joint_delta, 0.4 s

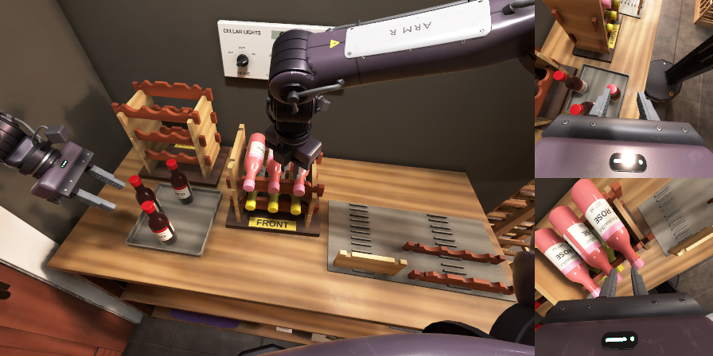R joints 122 29 -123 104 -70 15 33, 503 -152 283, 12 -8 -99, -78 -62 -4, 24. L joints 112 56 -121 86 -64 47 24, 513 248 284, -11 -58 -81, -98 19 0, 48. Torso joints 819. Base. Head -12 50. Camera 132 -14 725, 62 -14 -77, -21 -98 0

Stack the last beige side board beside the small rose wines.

R500621467612491448652500 L499499500499501500500500 B500500500 E501500
